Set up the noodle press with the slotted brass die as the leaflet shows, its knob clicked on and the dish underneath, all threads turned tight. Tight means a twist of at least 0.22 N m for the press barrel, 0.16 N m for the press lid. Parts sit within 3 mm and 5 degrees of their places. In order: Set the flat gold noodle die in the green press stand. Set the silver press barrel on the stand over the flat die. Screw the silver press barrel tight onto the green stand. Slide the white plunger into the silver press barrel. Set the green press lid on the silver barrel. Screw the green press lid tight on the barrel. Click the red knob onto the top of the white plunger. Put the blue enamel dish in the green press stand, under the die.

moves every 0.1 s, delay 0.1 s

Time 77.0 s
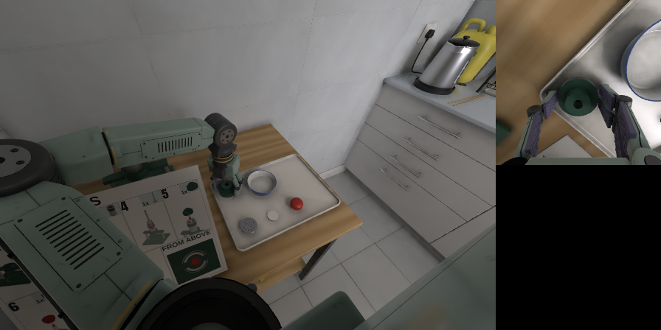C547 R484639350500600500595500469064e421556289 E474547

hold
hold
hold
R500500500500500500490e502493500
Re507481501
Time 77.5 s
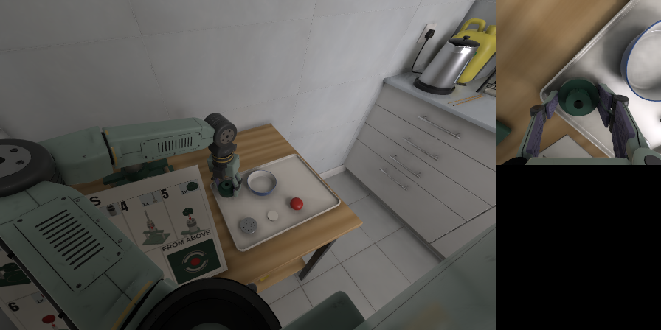C547 R484639350500600500595500469064e422555289 E474547

Re512472501
Re514470501
Re515471501
Re513478501
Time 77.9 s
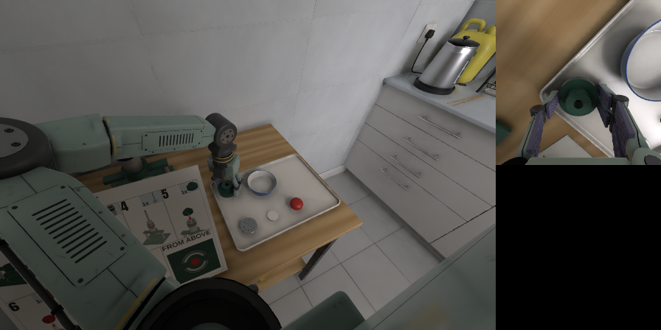C547 R484640350500600500595500469064e427543289 E474547

hold
hold
hold
R500491500e496502497
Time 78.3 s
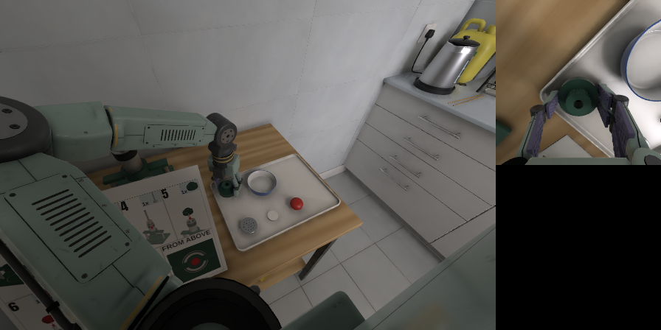C547 R484639350500600500595500469064e429540289 E474547

R499481500500497500500e491506493
R493468500500486500500e486509487
R487461500500473500500e483513483
R483461501500464500500e482520485
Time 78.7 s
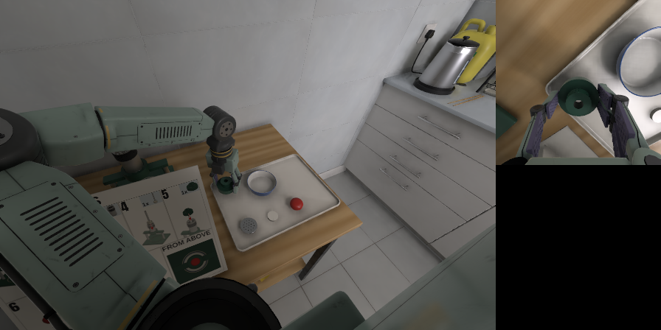C547 R482630350500600501598500482064e423544284 E474547

R481465501500458500500e482527488
R480469501500455500500e487516488
R480472501500455500500e493505490
R480472501499455500500e496498490
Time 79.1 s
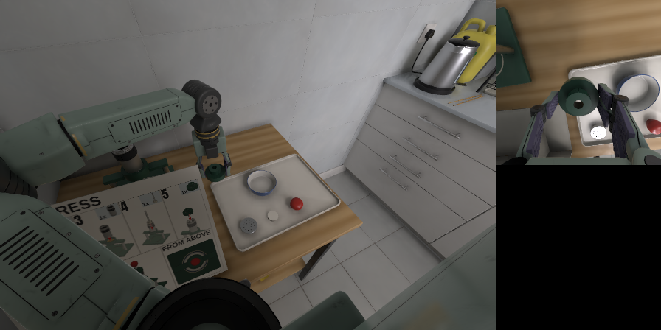C547 R474615350500600501590499543064e417550278 E474547

R479471501499455500500e499490489
R480472501500456500500e499492490
R480471502500456500500e499493491
R478471502500456500500e501487489
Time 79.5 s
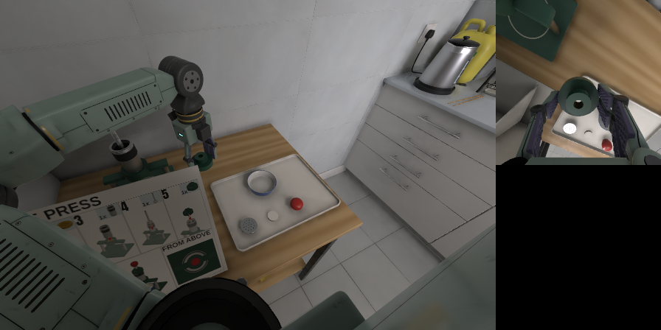C547 R465603351500600501544499590064e416548274 E474547

R477469503500455500500e501491492
R476467502500455500500e501491492
R474466502500455500500e504483490
R471463502500455500500e508475489
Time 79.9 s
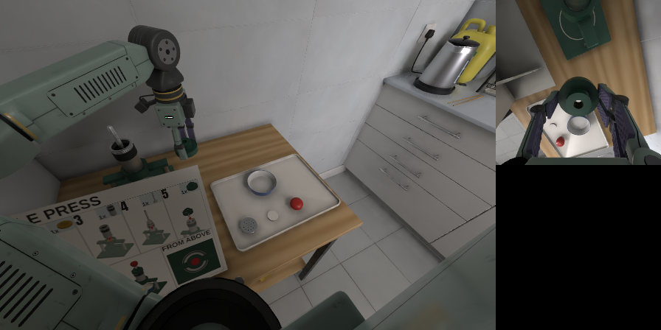C547 R455589351500600501479499598064e418542269 E474547

R468462502500457500500
R464462501500460500500
R461464500500466500500
R457469499500473500500
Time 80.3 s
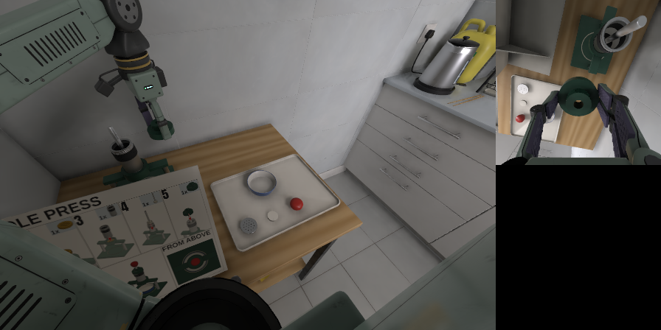C547 R441573352500600501427499568064e422532265 E474547

R453476497500480500500
R453488496499484500500
R457498495499486501500
R469508496499491501500
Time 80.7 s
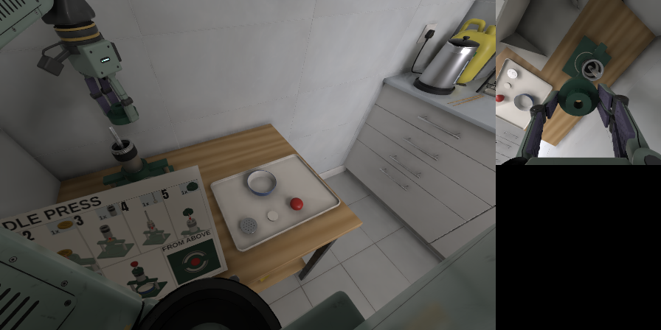C547 R421565351501600500410501543064e423530264 E474547

R482512497500496501500
R492509499
hold
R501500500500500500500
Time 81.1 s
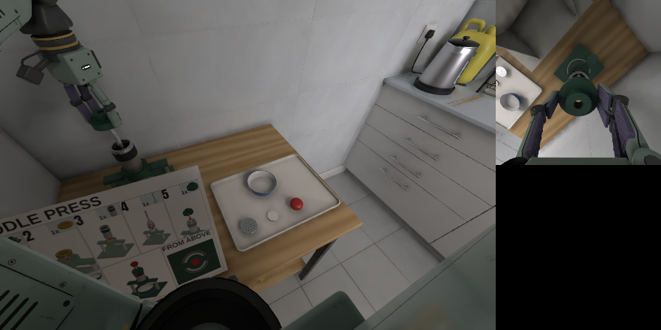C547 R414568349500600500407500537064e421532263 E474547

hold
R500501500500499500500
R500505500500496500500
R499510500500493500500
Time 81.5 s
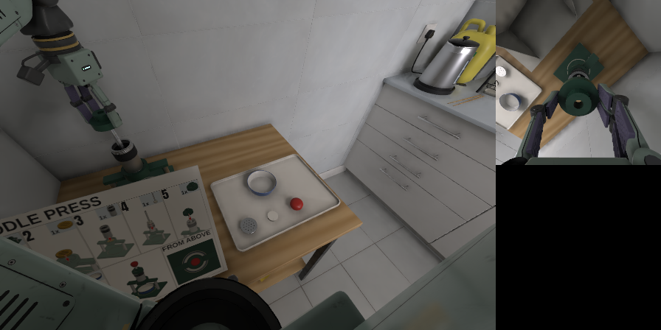C547 R414569349500600500407500536064e421532262 E474547

R499511500500494500500
R500511499
R501509500
R500510500
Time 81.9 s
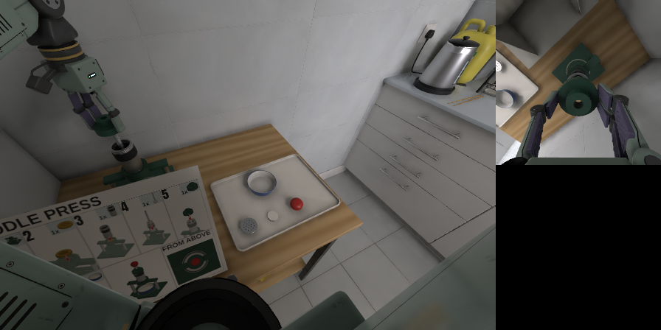C547 R414574349500600500405500530064e420533261 E474547

R500515500
R500521499e493511496
R500522500
R500519500
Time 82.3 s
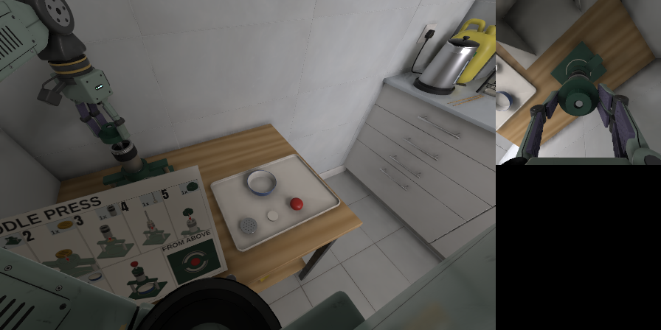C547 R414581349500600500405500530064e418537260 E474547

R500513500
R500508500
R500505500
R500503500500504500500
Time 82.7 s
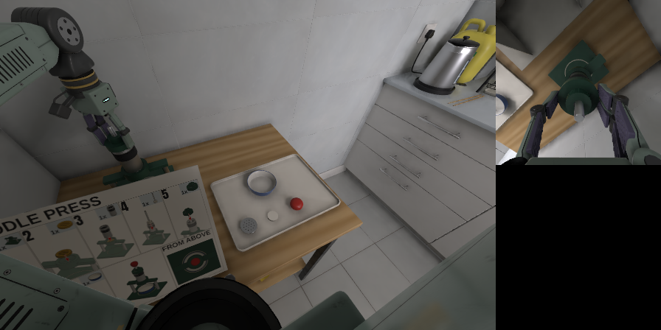C547 R414586349500600500405500530064e417538260 E474547

R500502500500525500500
R500502500500547500500
R500502500500559500500
R500502500500561500500
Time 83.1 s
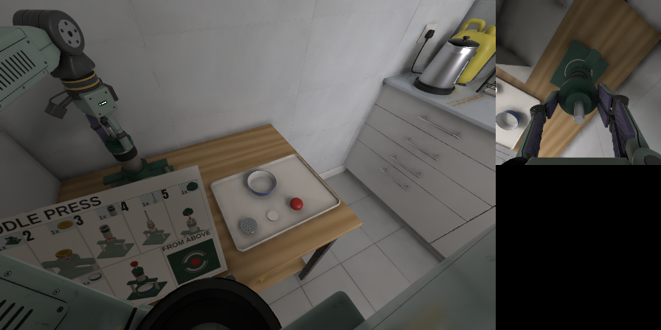C547 R414586349500600500428500569064e415542261 E474547

R500502500500561500500
R500502500500562500500
R500502500500562500500
R500502500500561500500
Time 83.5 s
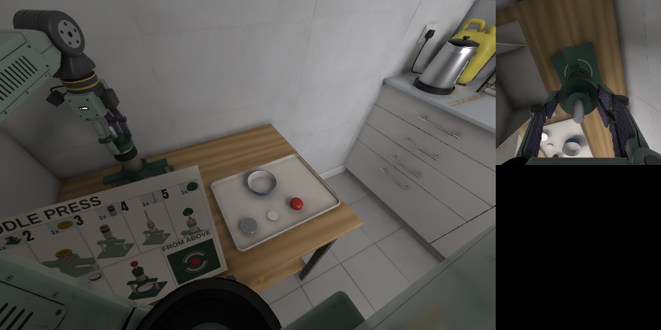C547 R414586349499600500509500600064e413548262 E474547

R500502500500561499500e495517503
R500502500500561499500e498507501
R500502500500561500500
R500502500500561500500e499503500
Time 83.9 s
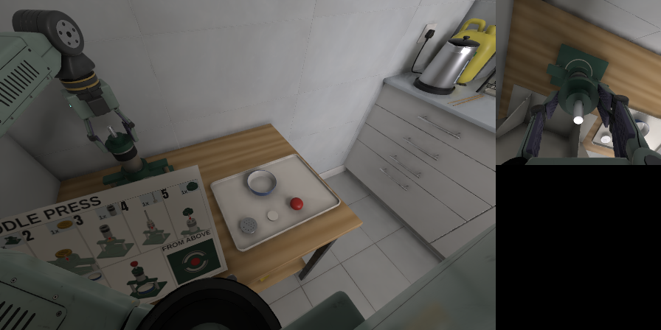C547 R414586349500600500584500555064e412551262 E474547

R500501500500561500500e499502500
R500501500500561500500e500498499
R500501500500560500500
R500501500500560500500e500500500
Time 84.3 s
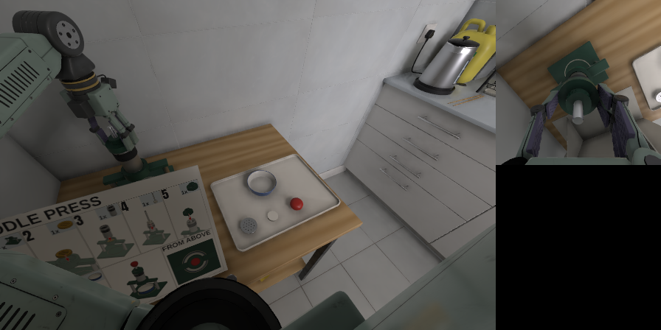C547 R414587349500600500595500469064e411552262 E474547

R500501500500561500500e501497499
R500501500500560500500
R500501500500561500500e500501501
R500501500500560500500e501497499
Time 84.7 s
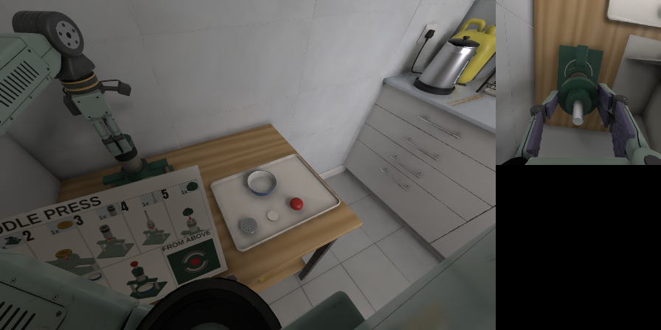C547 R414587349500600500534500406064e412551263 E474547

R501501500500560500500
R501501500500561500500e499503501
R501501500500561500500e501496499
R500501500500561500500
